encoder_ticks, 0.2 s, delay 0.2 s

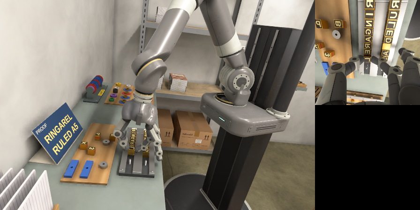R joints 23 29 42 119 -48 46 -129, 536 93 52, 9 -3 -100, -93 35 -10, 16, tips 0 -21 175, 30 95 176, 0 18 177, -30 95 176. Torso joints 683. Base. Camera 726 636 463, -40 -83 -39, -91 38 13
2308,2377,2525,3399,1503,2575,583,16,0,-21,175,30,95,176,0,18,177,-30,95,176,683,0,0,2048

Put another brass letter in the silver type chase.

2308,2377,2522,3405,1501,2567,589,2,0,-11,172,30,95,176,0,1,171,-30,95,176,683,0,0,2048
